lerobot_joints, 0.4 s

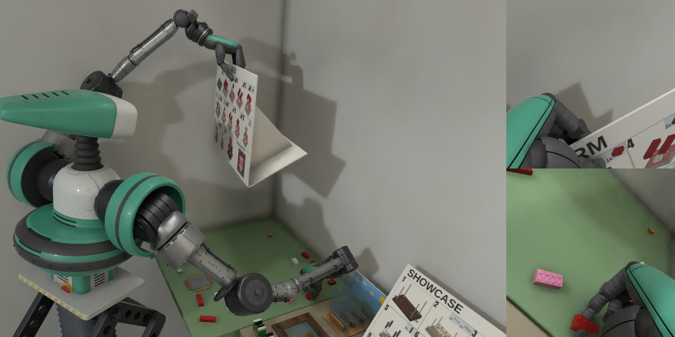R joints 22 46 5 64 81 -90 -89, 452 -466 15, 2 2 -100, 38 92 3, 4, tips 15 32 124, 16 59 126, 6 44 72, -10 40 65, -21 39 58. L joints 140 -1 -79 39 125 -75 16, 453 -162 674, -10 -39 -92, -69 69 -22, 0, tips 15 -35 124, 21 -48 125, 4 -46 123, -11 -45 121, -28 -49 109. Torso joints 267. Base. Camera -543 -844 878, 79 48 -38, 53 -85 3
{"right_j1.pos": 22.3, "right_j2.pos": 46.3, "right_j3.pos": 4.8, "right_j4.pos": 64.2, "right_j5.pos": 80.6, "right_j6.pos": -89.8, "right_j7.pos": -88.9, "right_grip.pos": 4, "right_thumb_x.pos": 15.1, "right_thumb_y.pos": 32.4, "right_thumb_z.pos": 124.3, "right_index_x.pos": 16.2, "right_index_y.pos": 58.8, "right_index_z.pos": 125.6, "right_middle_x.pos": 5.9, "right_middle_y.pos": 43.7, "right_middle_z.pos": 72.5, "right_ring_x.pos": -10.0, "right_ring_y.pos": 40.0, "right_ring_z.pos": 64.6, "right_little_x.pos": -21.2, "right_little_y.pos": 39.4, "right_little_z.pos": 58.3, "left_j1.pos": 140.0, "left_j2.pos": -1.5, "left_j3.pos": -79.2, "left_j4.pos": 39.5, "left_j5.pos": 125.2, "left_j6.pos": -75.3, "left_j7.pos": 16.1, "left_grip.pos": 0, "left_thumb_x.pos": 15.2, "left_thumb_y.pos": -35.3, "left_thumb_z.pos": 123.7, "left_index_x.pos": 21.1, "left_index_y.pos": -48.4, "left_index_z.pos": 124.8, "left_middle_x.pos": 4.5, "left_middle_y.pos": -46.2, "left_middle_z.pos": 122.9, "left_ring_x.pos": -11.5, "left_ring_y.pos": -45.3, "left_ring_z.pos": 120.9, "left_little_x.pos": -27.6, "left_little_y.pos": -49.1, "left_little_z.pos": 109.2, "t1.pos": 267.1, "forward.pos": 0.0, "left.pos": 0.0, "turn_left.pos": 0.0}

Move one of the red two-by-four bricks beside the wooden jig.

{"right_j1.pos": 21.7, "right_j2.pos": 46.6, "right_j3.pos": 5.3, "right_j4.pos": 65.3, "right_j5.pos": 80.8, "right_j6.pos": -90.0, "right_j7.pos": -88.0, "right_grip.pos": 0, "right_thumb_x.pos": 16.0, "right_thumb_y.pos": 44.6, "right_thumb_z.pos": 120.8, "right_index_x.pos": 17.6, "right_index_y.pos": 48.4, "right_index_z.pos": 122.0, "right_middle_x.pos": 5.9, "right_middle_y.pos": 43.7, "right_middle_z.pos": 68.5, "right_ring_x.pos": -10.0, "right_ring_y.pos": 40.1, "right_ring_z.pos": 60.6, "right_little_x.pos": -20.9, "right_little_y.pos": 39.9, "right_little_z.pos": 54.7, "left_j1.pos": 140.1, "left_j2.pos": -1.4, "left_j3.pos": -79.2, "left_j4.pos": 39.5, "left_j5.pos": 125.2, "left_j6.pos": -75.2, "left_j7.pos": 16.1, "left_grip.pos": 0, "left_thumb_x.pos": 17.2, "left_thumb_y.pos": -62.8, "left_thumb_z.pos": 111.8, "left_index_x.pos": 18.3, "left_index_y.pos": -26.8, "left_index_z.pos": 112.9, "left_middle_x.pos": 5.4, "left_middle_y.pos": -33.4, "left_middle_z.pos": 113.9, "left_ring_x.pos": -11.7, "left_ring_y.pos": -44.1, "left_ring_z.pos": 120.3, "left_little_x.pos": -27.6, "left_little_y.pos": -49.6, "left_little_z.pos": 109.2, "t1.pos": 267.2, "forward.pos": 0.0, "left.pos": 0.0, "turn_left.pos": 0.0}
